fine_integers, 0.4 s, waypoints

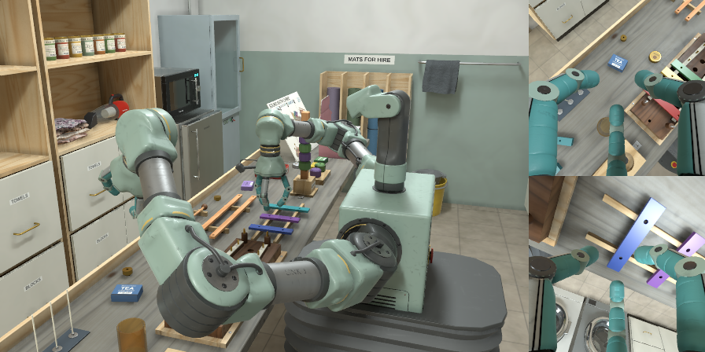R 397 -321 118, 0 2 -100, 1 -100 -2, 44, tips 0 -30 147, 26 15 146, -25 15 147. L 492 249 326, 53 -53 -67, -38 -85 37, 43, tips 0 30 147, 26 -15 146, -25 -15 147. Base. Camera -67 1060 665, 31 -90 -30, -94 -33 -1
39710,-32077,11810,-31238,-88,15,4368,0,-3038,14687,2591,1470,14643,-2537,1476,14663,49165,24871,32634,24641,-3243,8828,4347,0,3007,14678,2555,-1489,14639,-2549,-1497,14668,0,0,0

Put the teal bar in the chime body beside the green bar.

40230,-48964,11608,-31360,-223,41,4381,0,-3035,14692,2613,1468,14638,-2545,1479,14665,49170,24841,32636,24642,-3235,8825,4378,0,3022,14679,2548,-1540,14682,-2574,-1524,14678,5,8,0
